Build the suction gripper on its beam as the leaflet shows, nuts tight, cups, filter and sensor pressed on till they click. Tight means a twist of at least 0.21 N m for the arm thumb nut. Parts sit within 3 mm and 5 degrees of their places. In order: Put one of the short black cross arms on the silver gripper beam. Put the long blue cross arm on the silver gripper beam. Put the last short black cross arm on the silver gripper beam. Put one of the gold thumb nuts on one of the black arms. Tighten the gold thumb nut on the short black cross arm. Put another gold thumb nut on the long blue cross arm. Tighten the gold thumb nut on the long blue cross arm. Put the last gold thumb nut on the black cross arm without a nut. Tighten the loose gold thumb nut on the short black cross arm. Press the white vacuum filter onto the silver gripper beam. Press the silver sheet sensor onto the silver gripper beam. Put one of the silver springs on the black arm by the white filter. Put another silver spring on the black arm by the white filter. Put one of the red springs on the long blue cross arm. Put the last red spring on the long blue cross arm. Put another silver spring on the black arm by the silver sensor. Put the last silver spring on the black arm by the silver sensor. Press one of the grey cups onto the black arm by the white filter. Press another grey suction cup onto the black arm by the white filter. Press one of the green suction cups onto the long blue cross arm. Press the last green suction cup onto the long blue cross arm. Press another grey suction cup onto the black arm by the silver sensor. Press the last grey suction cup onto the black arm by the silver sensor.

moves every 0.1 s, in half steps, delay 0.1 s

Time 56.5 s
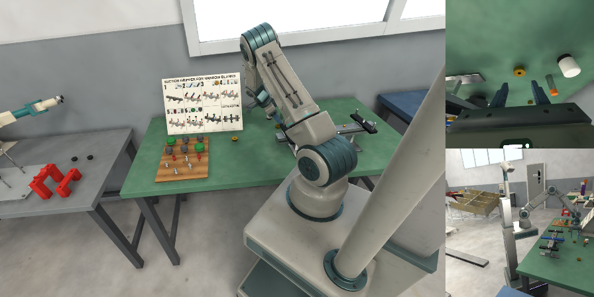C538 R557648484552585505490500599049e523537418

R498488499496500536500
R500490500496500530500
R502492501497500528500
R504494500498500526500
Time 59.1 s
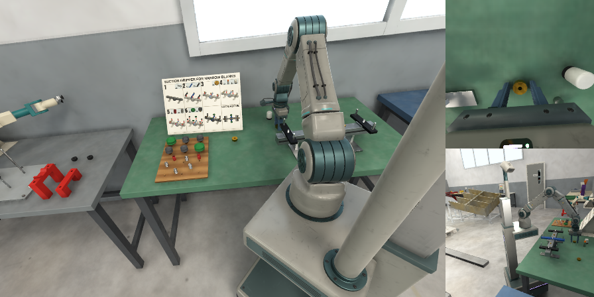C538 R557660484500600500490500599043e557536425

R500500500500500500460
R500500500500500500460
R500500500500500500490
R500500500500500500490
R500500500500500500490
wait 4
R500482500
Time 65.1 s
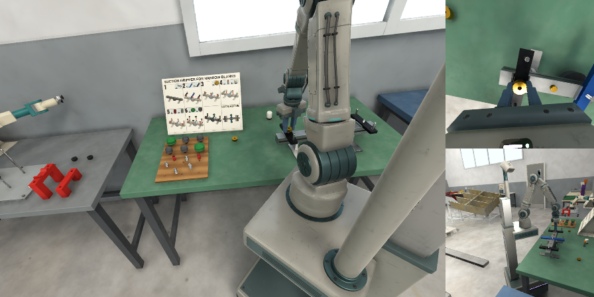C538 R557633438500600500592500538027e550506383

R500500500500604500500
R498500499502606501500
R498500499502604501500
R498500499502604501500
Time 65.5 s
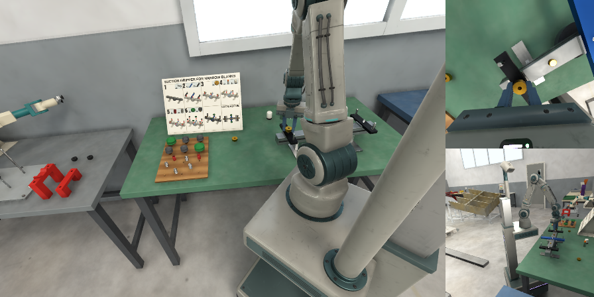C538 R557633438500600500588500453027e546506384

R498500499501604503500
R498500499501604503500
R498500499502604501500
R498500499502604501500
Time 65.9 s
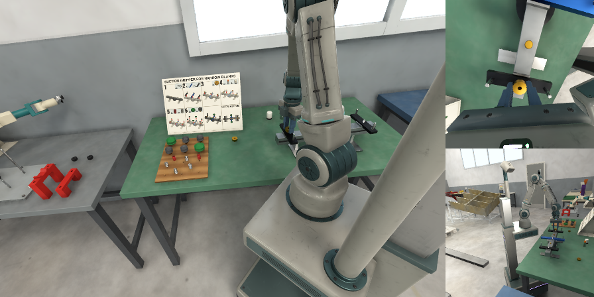C538 R557633438500600500530500405027e541507384

R498500499502604501500
R498500499502604501500
R498500499502604501500
R498500499502604501500
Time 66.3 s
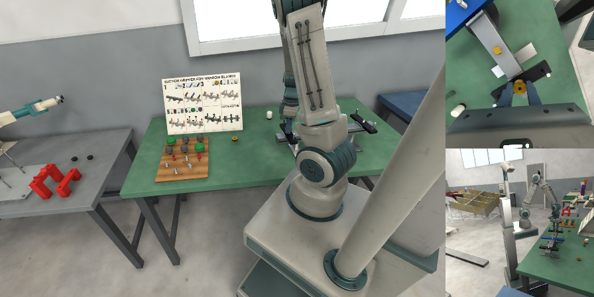C538 R557633438500600500454500411027e535508384

R498500499502604501500
R498500499502604501500
R498500499502598501500
R498500499502562501500
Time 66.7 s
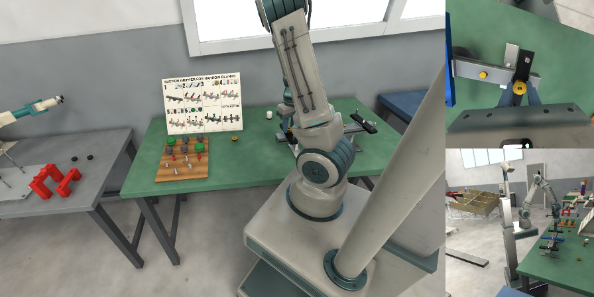C538 R557633438500600500405500469027e528510385

hold
R498500499500502500500
hold
hold
R498500499500498500514
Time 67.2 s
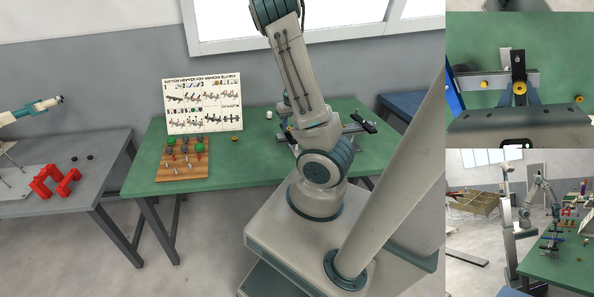C538 R557633438500600500401500487027e524512386

R498500499500498500513
hold
hold
R500500500500492500500
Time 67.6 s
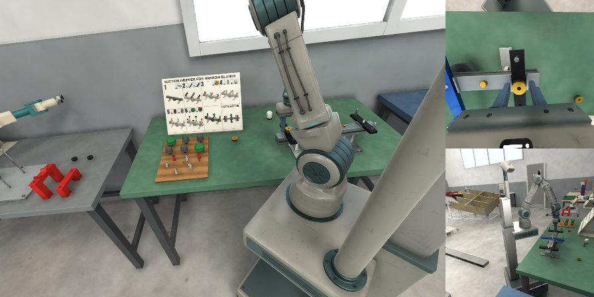C538 R557633438500600500401500486040e524512385

R500500500500456500500
R500500500500418500500
R502500501500400500500
R502500501500394500500
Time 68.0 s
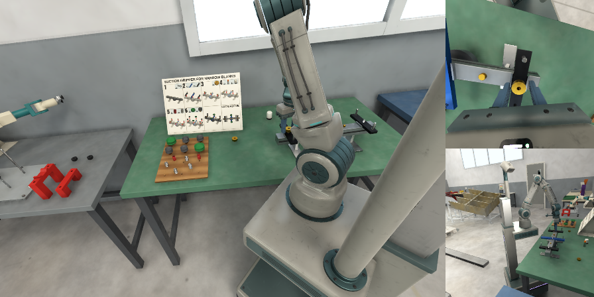C538 R557633438500600500410500456040e528510385

R500500500500394500500
R500498500500396500500
R500498500500396500500
R500500500500394500500
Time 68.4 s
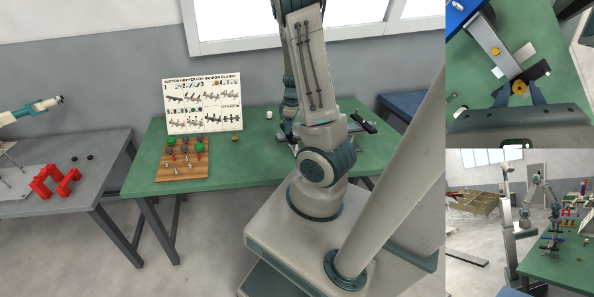C538 R557633438500600500468500405040e536508384

R500500500500394500500
R500500500500396500500
R500500500500396500500
R500500500500394500500
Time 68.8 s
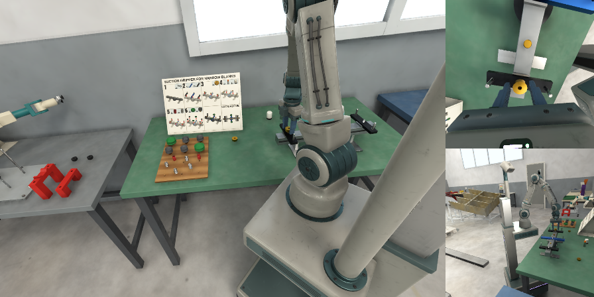C538 R557633438500600500545500411040e542507384

R500500500500394500500
R500500500500396500500
R502500501500396500500
R502500501500394500500
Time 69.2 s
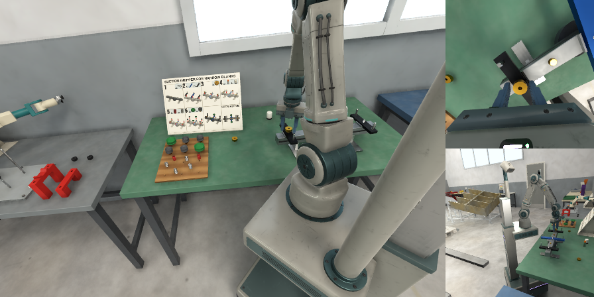C538 R557634438500600500595500469040e547506384

R500498500500394500500
R500498500501396498500
R500500500501396498500
R500502500500394500500
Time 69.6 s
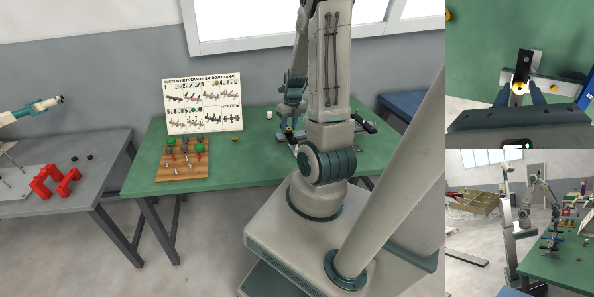C538 R557633438500600500589500545040e551506383

R500500500500394500500
R501500498500394500500
R501500498500396500500
R500500500501396498500
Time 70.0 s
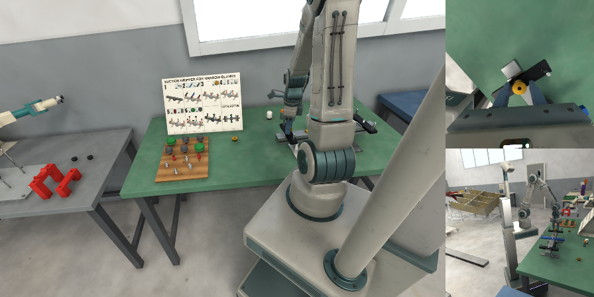C538 R557633438500600500530500595040e555505383

R500500500501394498500
R500500500500394500500
R500500500498396499500
R500500500500402500500
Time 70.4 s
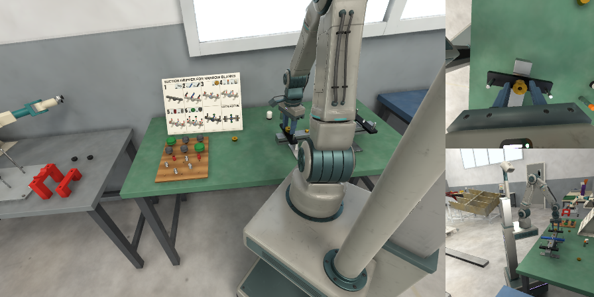C538 R557633438500600500454500589040e558505383

R500500500500438500500
R500500500500478500500
hold
hold
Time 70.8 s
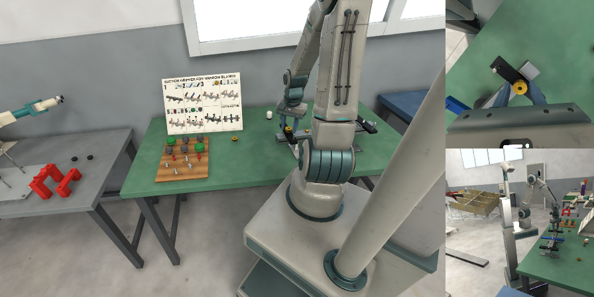C538 R557633438500600500418500558040e560506384

R500500500500500500460
hold
hold
R500500500
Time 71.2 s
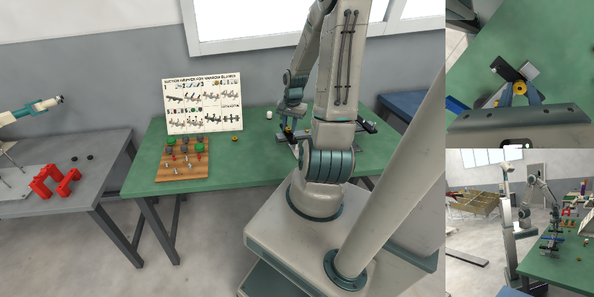C538 R557634438500600500418500558027e560506384

R500500500500508500500
R500500500500544500500
R500500500500584500500
R500500500500602500500
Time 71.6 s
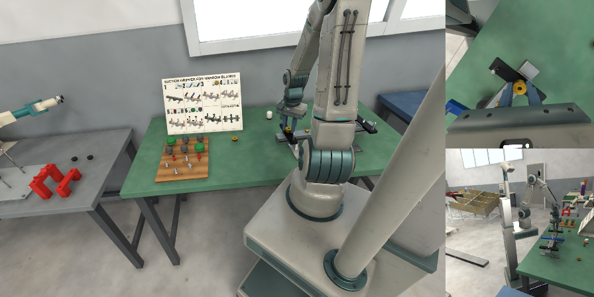C538 R557634438500600500427500568027e560506384

R500500500500606500500
R500500500500606500500
R500500500500606500500
R500500500500606500500
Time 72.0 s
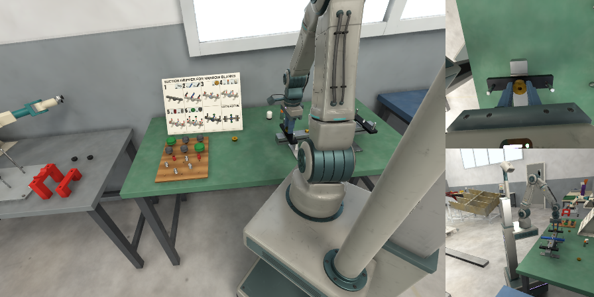C538 R557634438500600500496500600027e556506384

R500500500502604501500
R500500500502604501500
R500500500500606500500
R500500500500606500500
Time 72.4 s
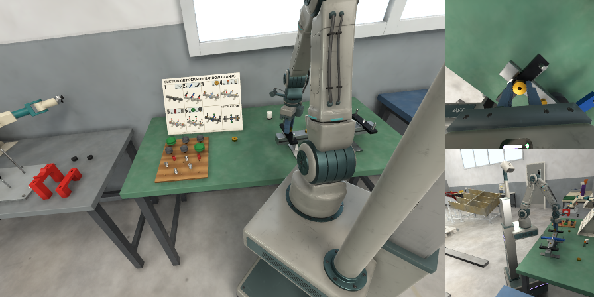C538 R557634438500600500560500580027e552506384

R500500500502606501500
R500500500502606501500
R500500500500604500500
R500500500500604500500
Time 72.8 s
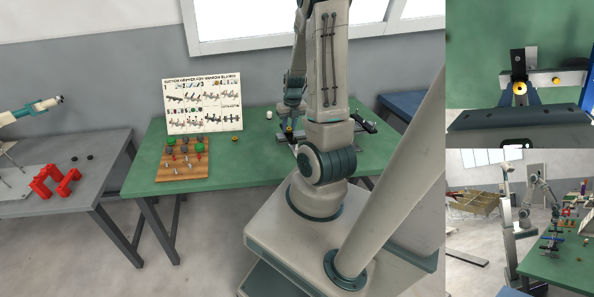C538 R557634438500600500600500503027e549506384

R500500500502606501500
R500500500502606501500
R500500500500606500500
R500500500500606500500
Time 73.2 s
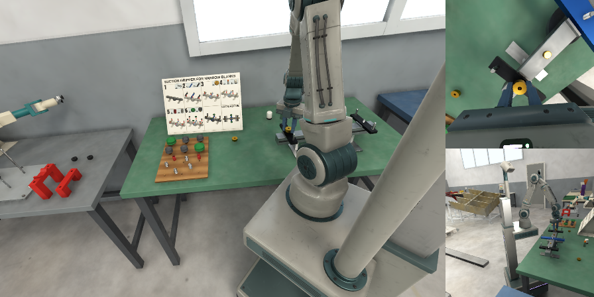C538 R557634438500600500573500432027e544506384

R500500500502606501500
R500500500502604501500
R500500500502604501500
R500500500502606501500
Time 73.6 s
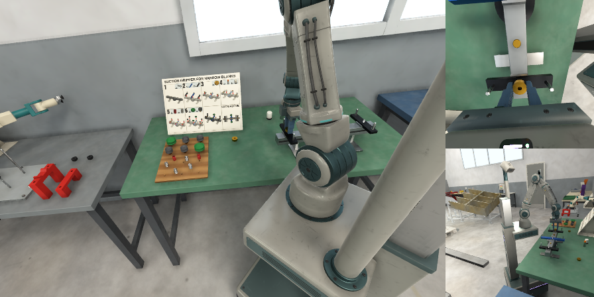C538 R557634438500600500503500400027e539507385

R500500500502606501500
R500500500500606500500
R500500500500606500500
R500500500502604501500
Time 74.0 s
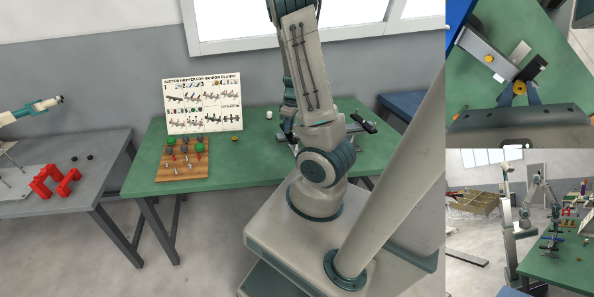C538 R557634438500600500438500421027e532509385

R500500500500596500500
R498500499500562500500
hold
hold
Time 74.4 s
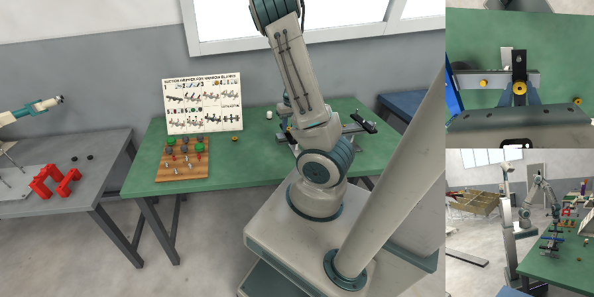C538 R557634438500600500401500485027e524512386

hold
hold
R500500500500500500515
R500500500500500500513
hold
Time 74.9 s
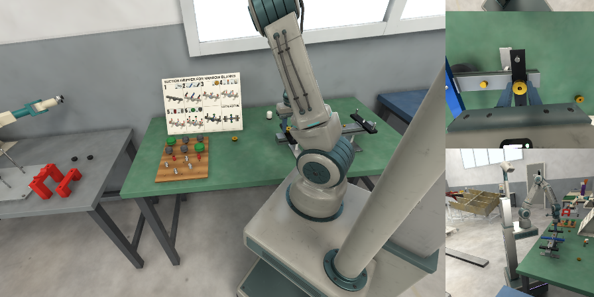C538 R557634438500600500401500487042e524512386

hold
R500500500500492500500
R500500500500456500500
R500500500500416500500
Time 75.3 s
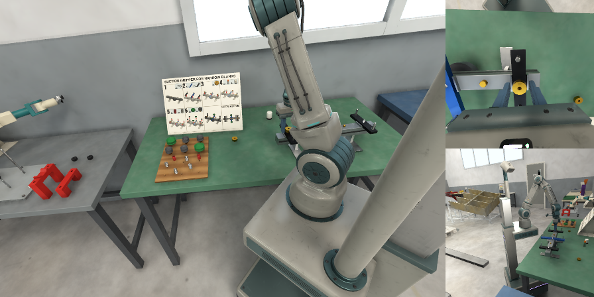C538 R557634438500600500402500480040e524512386

R500498500500398500500
R500498500500396500500
R500500500500396500500
R502500501500394500500
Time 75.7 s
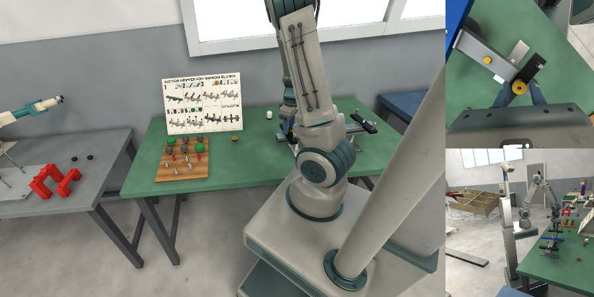C538 R557634438500600500441500419040e532509385

R500500500500394500500
R500500500500394500500
R500500500500396500500
R500498500500396500500
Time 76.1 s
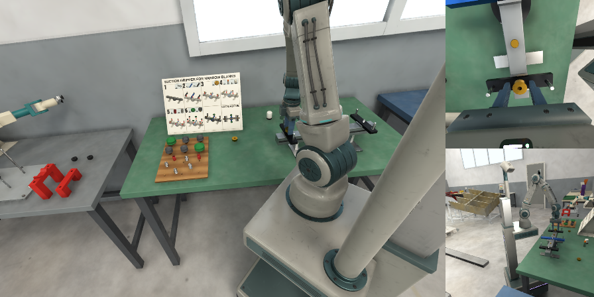C538 R557634438500600500517500401040e539507385

R501500498500396500500
R500500500500394500500
R500500500500394500500
R500500500500396500500
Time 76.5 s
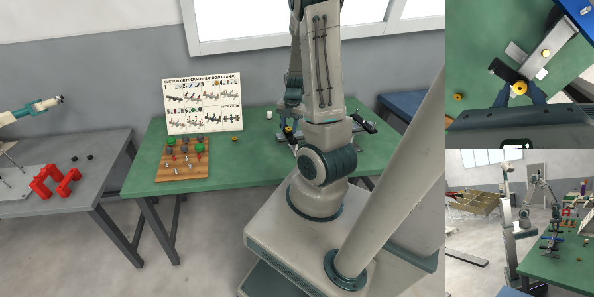C538 R557634438500600500582500443040e545506384

R500500500500396500500
R500500500500394500500
R500500500501394498500
R500498500501396498500
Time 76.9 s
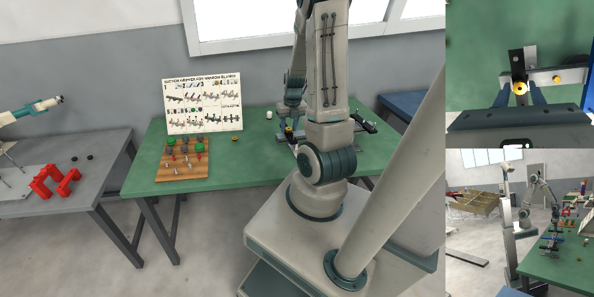C538 R557634438500600500600500508040e549506384

R500498500500396500500
R502500501500394500500
R502500501500394500500
R500500500500394500500
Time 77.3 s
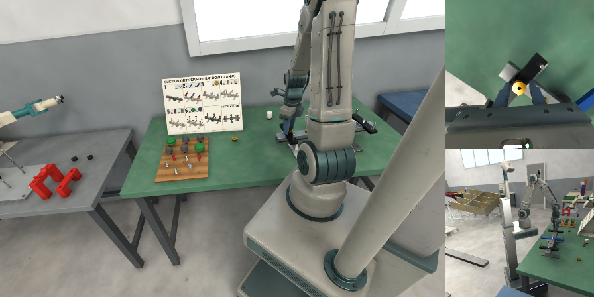C538 R557634438500600500557500582040e553506384

R500500500501396498500
R500500500501396498500
R500500500500394500500
R500500500498394499500
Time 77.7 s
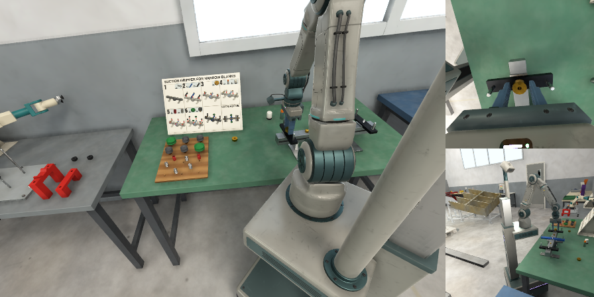C538 R557634438500600500482500598040e556505384

R500500500500396500500
R500500500500402500500
R501500498500438500500
R500500500500478500500
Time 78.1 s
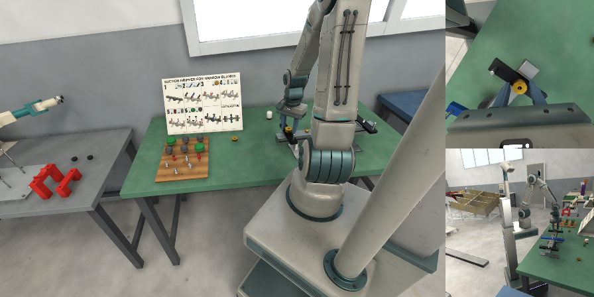C538 R557634438500600500421500561040e560506384

hold
R500500500
R500500500500500500460
hold
hold
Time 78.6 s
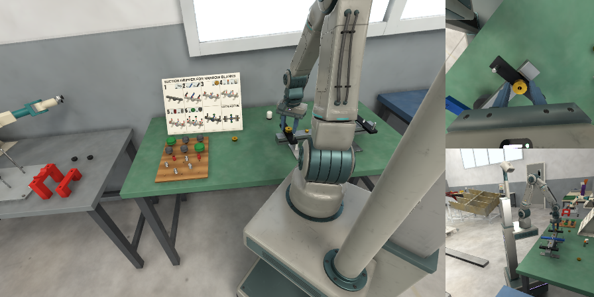C538 R557634438500600500418500558035e560506384

hold
R500500500500508500500
R500500500500544500500
R500500500500584500500
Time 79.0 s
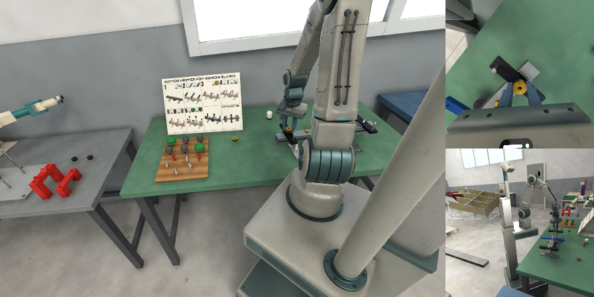C538 R557634438500600500420500559027e560506384

R500500500500602500500
R500500500500606500500
R500500500500606500500
R500500500500606500500
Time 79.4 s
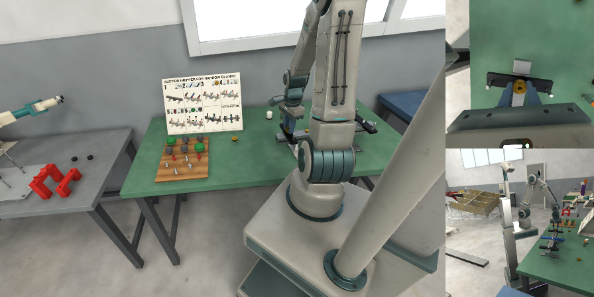C538 R557634438500600500476500597027e557506384

R500500500500606500500
R500500500502604501500
R500500500502604501500
R499500502500606500500
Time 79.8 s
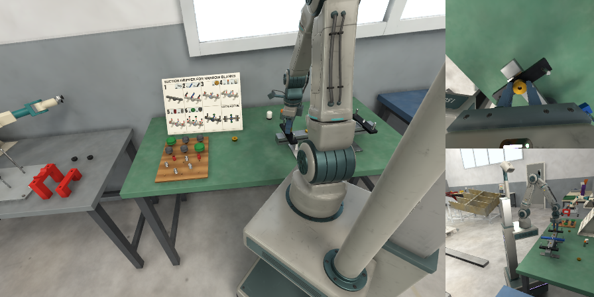C538 R557634438500600500552500585027e553506384

R499500502500606500500
R499500502502606501500
R499500502502606501500
R499500502502604501500
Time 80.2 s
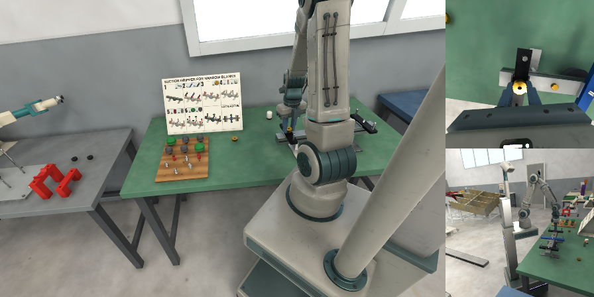C538 R557634438500600500597500523027e549506384

R499500502502604501500
R499500502502606501500
R502500501502606501500
R502500501502606501500
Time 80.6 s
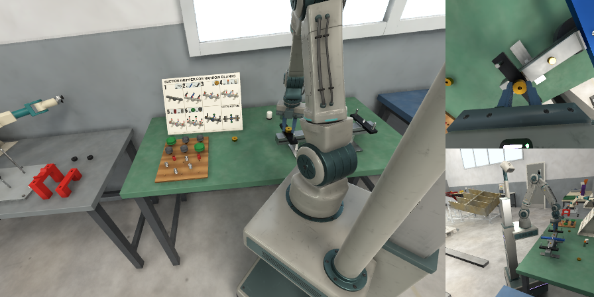C538 R557634438500600500585500447027e545506384

R502500501502606501500
R500500500502606501500
R500500500502604501500
R500500500502604501500
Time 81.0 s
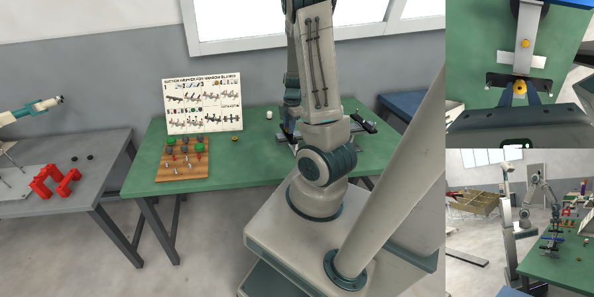C538 R557634438500600500522500402027e540507385

R500500500502606501500
R500500500500606500500
R500500500500606500500
R500500500500606500500
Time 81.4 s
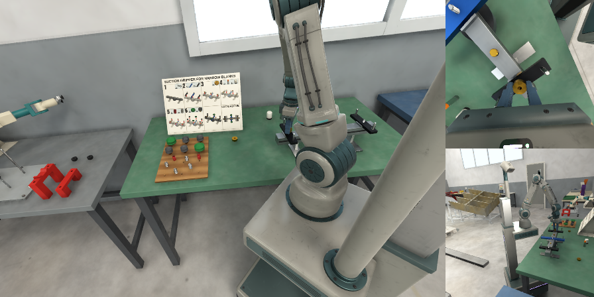C538 R557634438500600500446500416027e534509385

R500500500500604500500
R500500500500596500500
R500500500500562500500
hold
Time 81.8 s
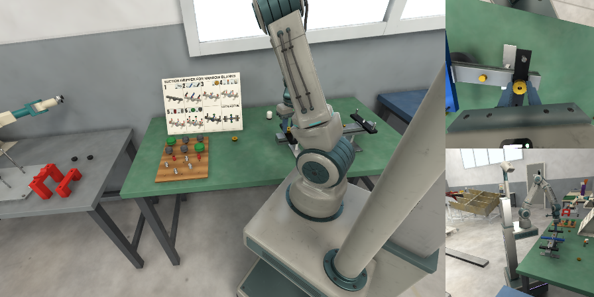C538 R557634438500600500403500477027e525512386

hold
hold
R500500500500500500514
R500500500500500500513
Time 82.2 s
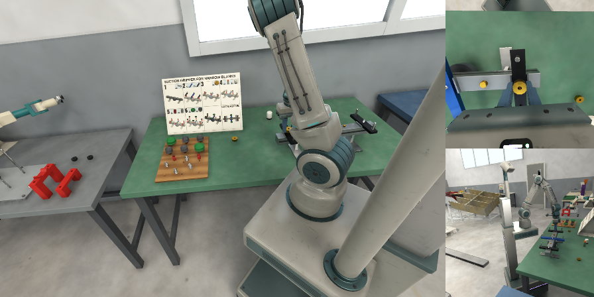C538 R557634438500600500401500486027e524512386

hold
hold
R501500498500476500500
R501500498500434500500
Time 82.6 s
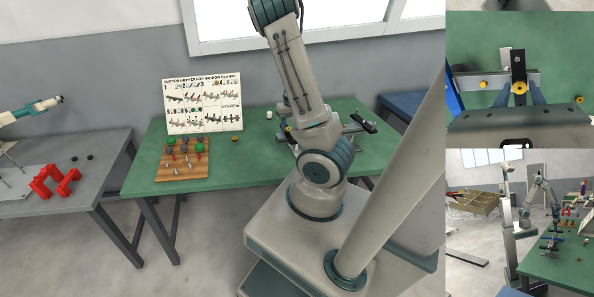C538 R557634438500600500401500486040e524512386

R500500500500406500500
R500500500500396500500
R500500500500394500500
R500500500500394500500
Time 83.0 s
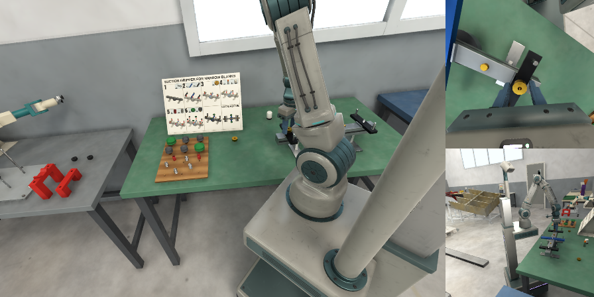C538 R557634438500600500420500440040e531510386

R500498500500396500500
R500498500500396500500
R500500500500396500500
R500500500500394500500
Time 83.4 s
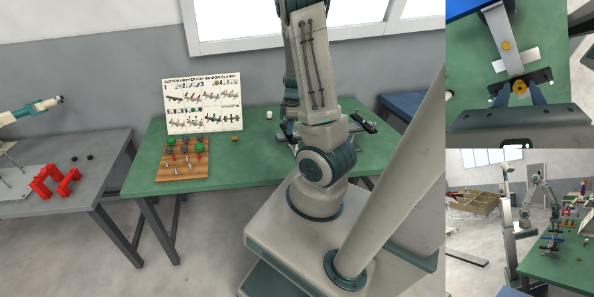C538 R557634438500600500487500401040e538508385

R500500500500394500500
R500500500500396500500
R500500500500396500500
R500500500500394500500
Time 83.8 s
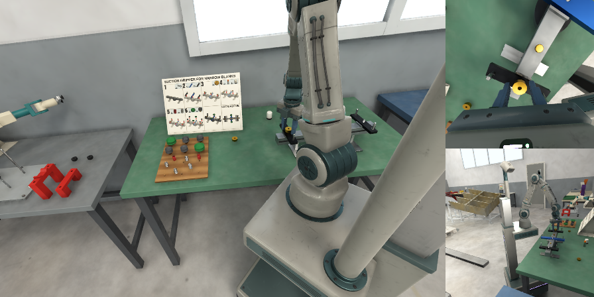C538 R557634438500600500569500427040e544507384

R500500500500394500500
R500500500500396500500
R500500500500396500500
R500498500500394500500
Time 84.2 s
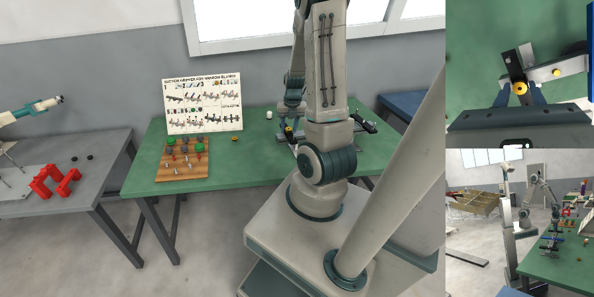C538 R557634438500600500600500497040e548506384

R500498500501394498500
R500500500501396498500
R500500500500396500500
R502500501500394500500
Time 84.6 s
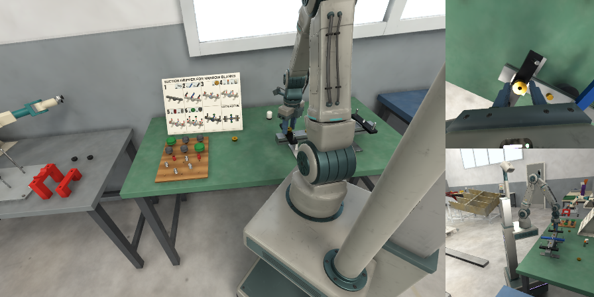C538 R557634438500600500578500562040e552506384

R502500501500394500500
R500500500500396500500
R500500500501396498500
R500500500501394498500
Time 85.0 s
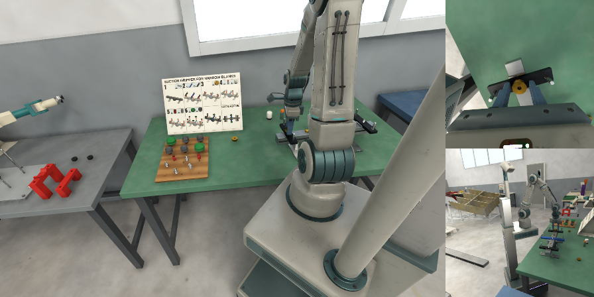C538 R557634438500600500502500600040e556506384

R500500500500394500500
R500500500500396500500
R500500500500420500500
R500500500500460500500
